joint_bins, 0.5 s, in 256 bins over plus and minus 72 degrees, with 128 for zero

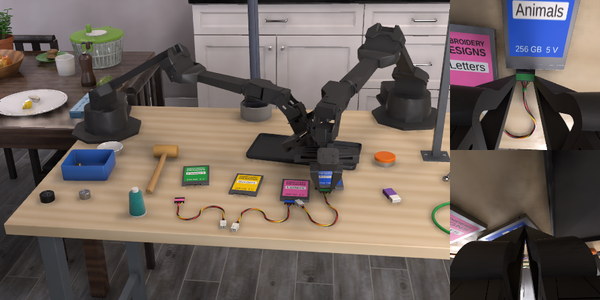R joints 62 60 36 -5 52 10, 403 135 822, 31 43 -85, -81 59 0, 0. L joints 37 49 53 -1 77 29, 511 133 817, 3 0 -100, 15 99 0, 23. Camera 1751 -108 1534, -90 0 -44, 2 100 -4

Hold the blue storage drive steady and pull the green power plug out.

128 128 128 128 128 128 0 119 128 127 125 127 132 72
